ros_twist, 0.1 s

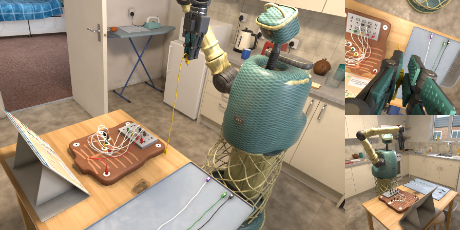R 540 -104 565, 0 0 -100, -10 99 0, 11. Base. Camera 1241 535 846, -61 -60 -51, -75 65 12

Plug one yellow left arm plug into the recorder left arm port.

twist: {linear: {x: -0.072, y: -0.057, z: -0.112}, angular: {x: 0.00, y: 0.00, z: 0.00}}
gripper: {position: 0.006}
cmd_vel: {linear: {x: 0.000, y: 0.000}, angular: {z: 0.00}}
